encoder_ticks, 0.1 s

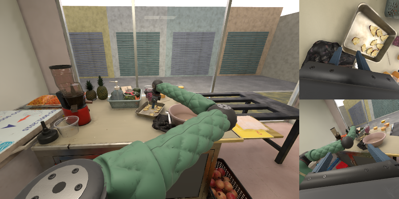R joints 53 37 -28 112 -58 61 -23, 702 -76 1217, -9 99 -7, 97 7 -21, 110. L joints 88 -4 87 89 94 75 -132, 718 796 951, 6 31 -95, 72 64 25, 44. Torso joints 596. Camera 121 73 1392, 56 73 -38, 79 -61 -1
2656,2465,1732,3321,1392,2746,1784,110,3053,1998,3037,3064,3118,2896,546,44,596

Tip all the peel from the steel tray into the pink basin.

2655,2465,1732,3321,1392,2746,1783,110,3009,2016,3033,3073,3132,2841,464,44,596
